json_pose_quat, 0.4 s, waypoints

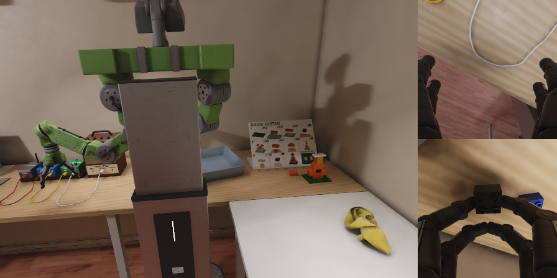R 570 123 45, 17 11 -98, -53 85 0, 24, tips 18 -19 145, 18 21 146, -18 5 140, -18 -5 140. L 156 569 134, 0 0 -100, 51 -86 0, 126, tips 18 74 147, 18 -74 147, -18 -74 147, -18 74 147. Base. Camera -912 -102 673, 94 -6 -33, -8 -100 -4
{"right": {"position": [0.570, 0.123, 0.045], "rotation": [0.095, -0.277, 0.956, 0.028], "gripper": 0.024, "thumb": [0.018, -0.019, 0.145], "index": [0.018, 0.021, 0.146], "middle": [-0.018, 0.005, 0.140], "ring": [-0.018, -0.005, 0.140]}, "left": {"position": [0.156, 0.569, 0.134], "rotation": [0.000, -0.964, -0.264, 0.002], "gripper": 0.126, "thumb": [0.018, 0.074, 0.147], "index": [0.018, -0.074, 0.147], "middle": [-0.018, -0.074, 0.147], "ring": [-0.018, 0.074, 0.147]}, "base": [0.000, 0.000, 0.000]}

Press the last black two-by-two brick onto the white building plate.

{"right": {"position": [0.547, 0.056, 0.129], "rotation": [0.093, -0.198, 0.976, 0.018], "gripper": 0.010, "thumb": [0.018, 0.015, 0.127], "index": [0.018, -0.027, 0.116], "middle": [-0.018, -0.023, 0.122], "ring": [-0.018, 0.023, 0.122]}, "left": {"position": [0.155, 0.568, 0.135], "rotation": [0.000, -0.964, -0.264, 0.001]}}
